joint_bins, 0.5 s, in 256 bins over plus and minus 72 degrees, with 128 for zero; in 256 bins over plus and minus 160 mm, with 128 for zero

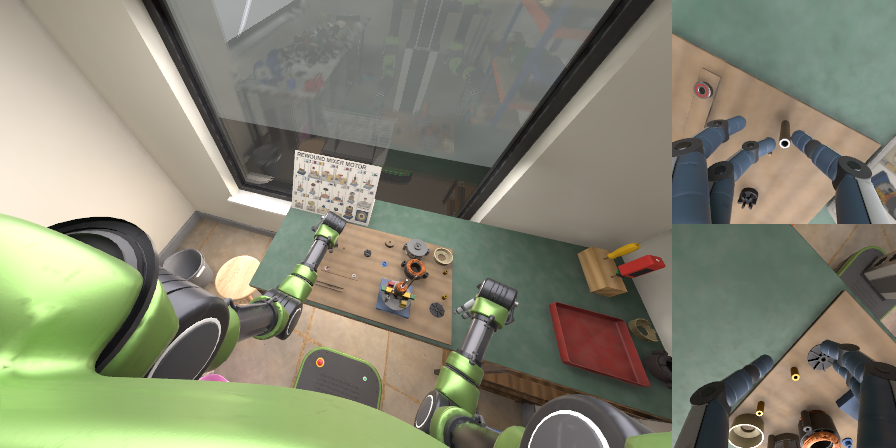R joints 20 -5 104 -17 -65 -153, 454 -387 109, -3 2 -100, -71 71 3, 58, tips 0 -21 145, 12 48 147, -12 61 146. L joints -7 11 78 -22 -57 -144, 591 188 67, -3 -1 -100, 92 38 -3, 32, tips 0 17 145, 12 -49 147, -12 -16 147. Torso joints 802. Base. Camera 102 21 947, 54 17 -82, 29 -96 0

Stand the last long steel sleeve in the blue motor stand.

128 128 128 128 128 128 117 128 128 128 128 128 128 128 128 128 128 128 128 128 128 128 23 128 128 128 128 128 128 128 136 126 128 128 128 128
